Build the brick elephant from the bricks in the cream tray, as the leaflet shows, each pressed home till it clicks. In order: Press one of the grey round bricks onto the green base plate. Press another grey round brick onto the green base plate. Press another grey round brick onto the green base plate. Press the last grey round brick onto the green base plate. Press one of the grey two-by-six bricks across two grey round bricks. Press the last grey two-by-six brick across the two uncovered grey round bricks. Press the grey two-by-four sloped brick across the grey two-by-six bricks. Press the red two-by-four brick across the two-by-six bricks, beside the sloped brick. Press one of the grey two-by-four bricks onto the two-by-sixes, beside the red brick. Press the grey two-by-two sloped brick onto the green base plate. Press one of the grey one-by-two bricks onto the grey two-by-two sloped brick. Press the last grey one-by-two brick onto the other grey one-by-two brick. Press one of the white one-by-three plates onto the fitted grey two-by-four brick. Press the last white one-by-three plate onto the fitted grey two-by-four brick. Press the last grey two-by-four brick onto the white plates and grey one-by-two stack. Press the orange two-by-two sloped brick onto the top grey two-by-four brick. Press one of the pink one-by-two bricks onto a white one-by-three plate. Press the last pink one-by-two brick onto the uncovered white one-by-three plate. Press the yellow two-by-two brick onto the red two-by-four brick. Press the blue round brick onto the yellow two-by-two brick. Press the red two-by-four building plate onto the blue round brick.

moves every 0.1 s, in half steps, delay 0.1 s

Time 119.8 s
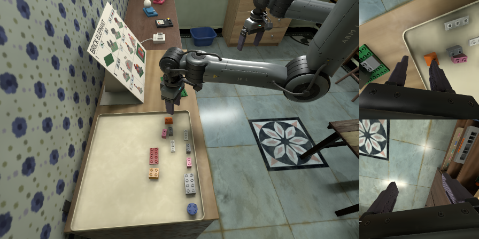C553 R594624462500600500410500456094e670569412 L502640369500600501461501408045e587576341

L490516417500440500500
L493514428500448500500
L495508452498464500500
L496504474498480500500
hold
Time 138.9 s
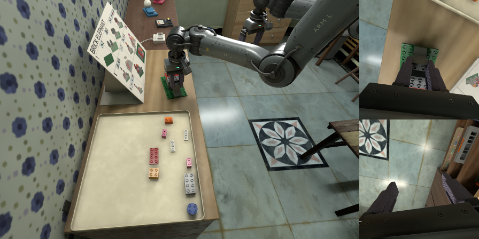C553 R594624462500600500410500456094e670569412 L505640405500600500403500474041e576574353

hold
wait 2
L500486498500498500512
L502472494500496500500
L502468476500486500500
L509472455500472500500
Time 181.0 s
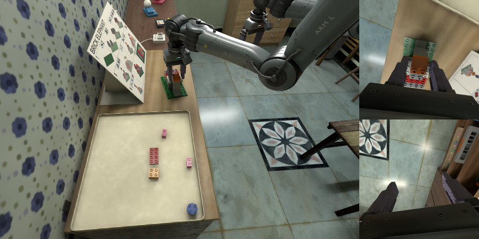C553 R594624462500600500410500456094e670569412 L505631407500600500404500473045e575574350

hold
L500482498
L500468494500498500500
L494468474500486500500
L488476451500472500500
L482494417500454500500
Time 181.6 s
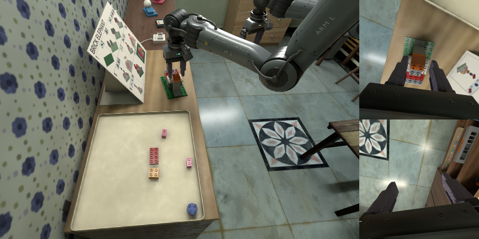C553 R594624462500600500410500456094e670569412 L504625405500600500405500469045e576574349

L476512393500440500500
L475532379500434500500
L473546380500432500500
L473554378498430500500
L473556378498432500500
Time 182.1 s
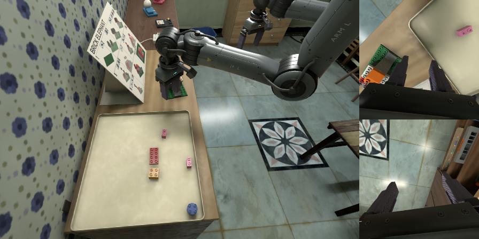C553 R595624462500600500410500456094e670569412 L497632374500600501441501419045e582576341

L474552386500436500500
L477546401500444500500
L483532433498462500500
L491516465498480500500
L497506486
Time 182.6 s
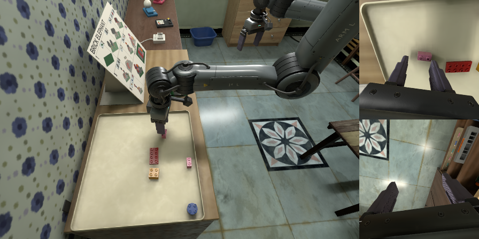C553 R594624462500600500410500456094e670569412 L492643349501600501484501401045e580575343

L498500498500498502500
hold
hold
hold
hold
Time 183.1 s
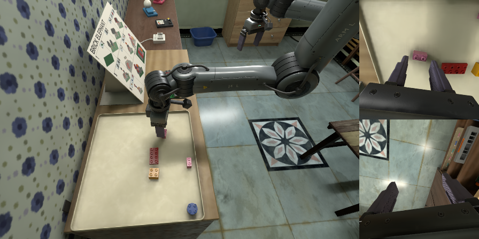C553 R594624462500600500410500456094e670569412 L492644347500600500488500401045e580575344

L498508500500498500500
L498516500500496500500
L500524500
L500528500
L500524500
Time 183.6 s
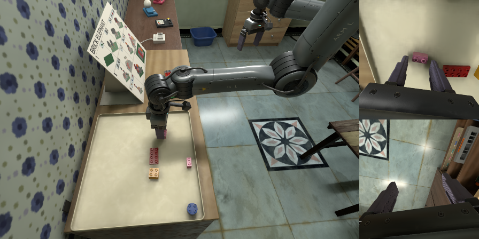C553 R594624462500600500410500456094e670569412 L492648347500600500490500401045e579575345

L500512500
L500504500
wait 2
L500500500500500500460
L500500500500500500460
L500500500500500500460
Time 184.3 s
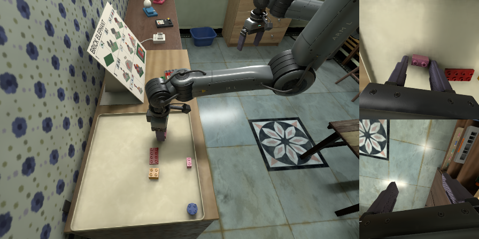C553 R594624462500600500410500456094e670569412 L491650347500600500490500401045e579575346

hold
L500500500500500500467
hold
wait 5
L500484500
L500468502
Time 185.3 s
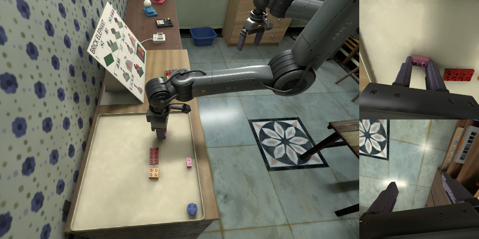C553 R595624462500600500410500456094e670569412 L491649347500600500490500401030e579575345

L501456512500498500500
L502448528500494498500
L502444560500490498500
L502444590500486500500
L504444608500482500500
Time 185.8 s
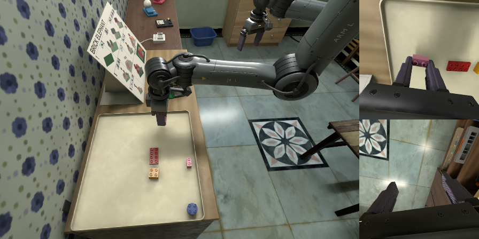C553 R594624461500600500410500456094e670569412 L492636357500600500495500400030e580575342

L504442614500480500500
L505444618500480500500
L505452618502480498500
L506474616502480498500
L504492616502482500500
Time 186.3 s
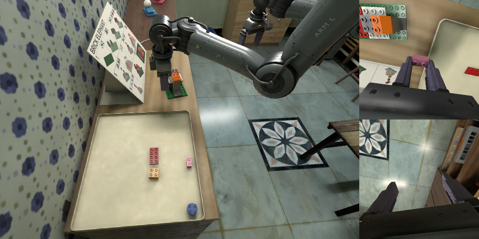C553 R594624462500600500410500456094e670569412 L493622388500600500514500401030e569574342

L506502608500484500500
L505504592500484500500
L502504560
L500504532502496500500
L501504510
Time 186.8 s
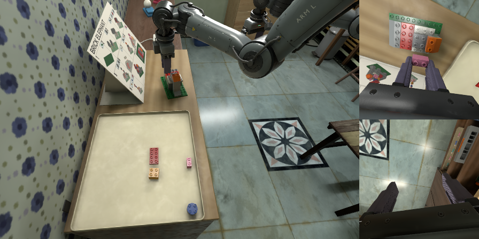C553 R594624462500600500410500456094e670569412 L494623412500600500527500404030e562570358

hold
hold
hold
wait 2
L500510500498498504500
L500522502498498506500
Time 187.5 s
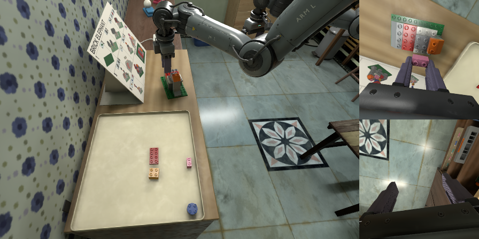C553 R594624462500600500410500456094e670569412 L494623413500600500528500404030e562570358

L500536502
L500542500500500502500
L502530500
L504514502
L502508500
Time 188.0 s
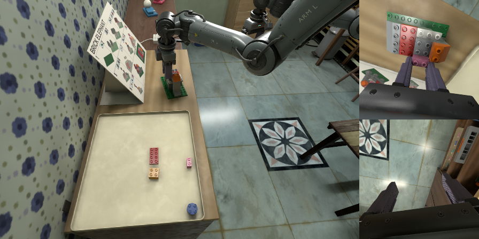C553 R595624462500600500410500456094e670569412 L495632413497600499528500404030e565570361

L502506500
L502506500
L500506500
hold
hold
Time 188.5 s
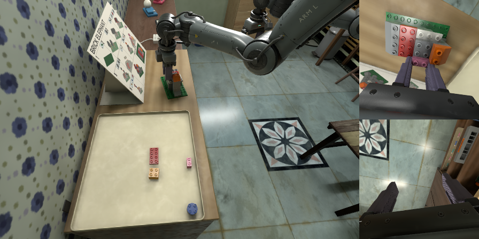C553 R594624462500600500410500456094e670569412 L495633413497600500528500404030e566570361

L502508500
L502512500
L502512498
hold
L502506498
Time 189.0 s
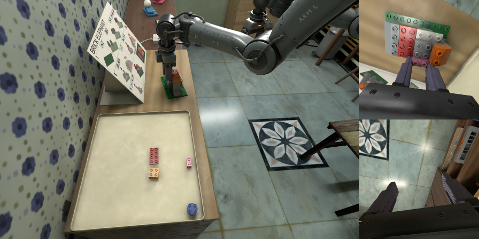C553 R594624462500600500410500456094e670569412 L495634413498600500528500404030e566570362

L502504500
L502502500
hold
hold
L500502500500500500510
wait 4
